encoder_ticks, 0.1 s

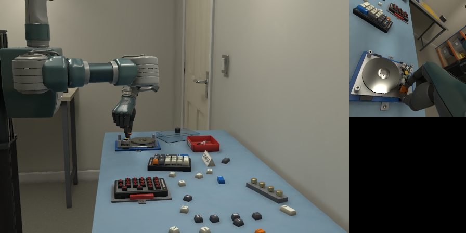R joints 90 -15 -101 83 -69 112 33, 339 149 894, 0 -2 -100, -39 -92 2, 3, tips 15 33 124, 16 58 126, 7 45 63, -10 43 56, -22 42 51. Torso joints 649. Base. Camera 297 -1285 1246, 15 97 -20, 99 -15 1
3076,1878,900,2988,1263,3327,2419,3,15,33,124,16,58,126,7,45,63,-10,43,56,-22,42,51,649,0,0,2048

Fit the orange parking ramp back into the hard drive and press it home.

3075,1878,900,2988,1262,3327,2419,0,17,46,120,18,45,122,7,45,63,-10,43,56,-21,41,51,649,0,0,2048
